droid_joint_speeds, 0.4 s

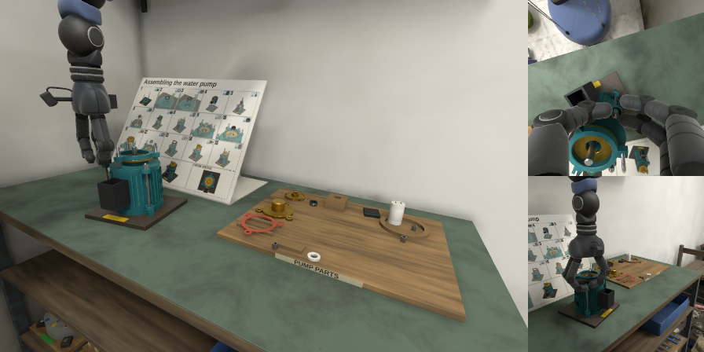R joints 89 19 -114 108 -67 -8 121, 639 2 129, 0 0 -100, 55 83 0, 9, tips 0 -17 159, 15 15 160, -15 15 160. Torso joints 891. Base. Camera 141 -498 303, 93 20 -30, 22 -97 4

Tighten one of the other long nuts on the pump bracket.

[0.00, 0.01, 0.00, 0.00, 0.00, 0.00, -0.01, 1.00, 0.000, 0.016, 0.001, 0.000, -0.013, 0.000, 0.000, -0.012, -0.001, 0.000, 0.000, 0.000, 0.000]
